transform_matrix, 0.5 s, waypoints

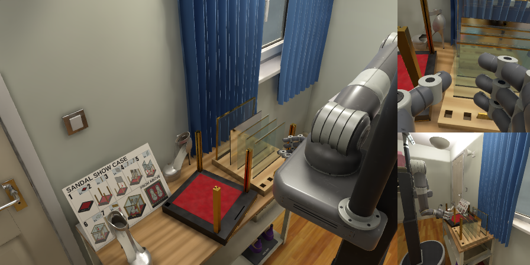R 309 -287 977, 95 -2 -32, -2 -100 0, 31, tips 0 -29 176, 30 27 178, 0 26 178, -30 26 178. Base. Camera -90 733 1814, 54 -61 -57, -77 -64 -4
matrix: 0.324 -0.023 0.946 0.309 -0.005 -1.000 -0.023 -0.287 0.946 0.003 -0.324 0.977; gripper: 0.031; thumb: 0.000 -0.029 0.176; index: 0.030 0.027 0.178; middle: 0.000 0.026 0.178; ring: -0.030 0.026 0.178
base: 0.000 0.000 0.000

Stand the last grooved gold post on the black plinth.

matrix: 0.324 -0.113 0.939 0.295 -0.039 -0.994 -0.106 -0.443 0.945 -0.003 -0.326 1.004; thumb: 0.000 -0.028 0.176
